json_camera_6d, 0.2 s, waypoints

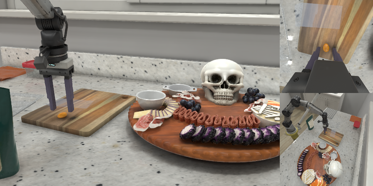R -217 37 773, 1 92 40, 98 8 -20, 42. Camera 1243, 0 -95 -32
{"arm": {"position": [-0.217, 0.037, 0.773], "rotation": [0.210, -0.394, 0.895, 0.978, 0.077, -0.196], "gripper": 0.042}}

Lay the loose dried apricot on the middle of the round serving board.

{"arm": {"position": [-0.218, 0.051, 0.778], "rotation": [0.206, -0.393, 0.896, 0.978, 0.075, -0.193], "gripper": 0.042}}
